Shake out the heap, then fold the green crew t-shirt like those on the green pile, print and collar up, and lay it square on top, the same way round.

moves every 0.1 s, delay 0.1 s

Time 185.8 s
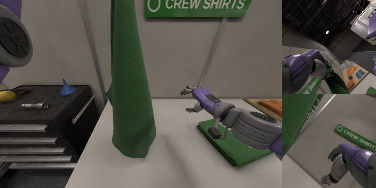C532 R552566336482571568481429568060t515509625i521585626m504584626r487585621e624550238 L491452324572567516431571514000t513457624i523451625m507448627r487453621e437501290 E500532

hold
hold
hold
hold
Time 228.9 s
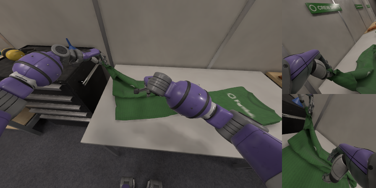C550 R507604339499599514491486599046t515516624i521577625m504577625r488578621e577578276 L441586384537588530444547432000t513457624i523450626m508447627r487453621e399555282 E505550

R460514485497500500500e467508505 L500500500
R459517484497500500500e465509502
R460519485497500500500e465509501
R460520486497500500500e465508499
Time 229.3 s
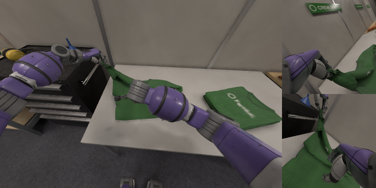C550 R487611331500600508491492599046t515516624i521577625m504577625r488578621e558582279 L441586384537588530444547432000t513457624i523450626m508447627r487453621e399555282 E505550

R458523486496500500500e463507497
R459524487496500500500e464504497
R462524488497499500500e469497502
R469519490498499500500e476491507
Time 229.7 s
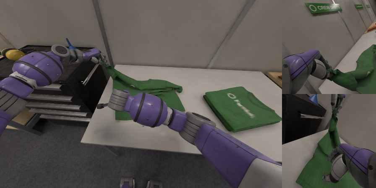C550 R472620326500600503491497600046t515516624i521577625m504577625r488578621e546584278 L441586384537588530444547432000t513457624i523450626m508447627r487453621e400555282 E505550

R479512494499500500500e484489508
R490507497e492494504
hold
hold
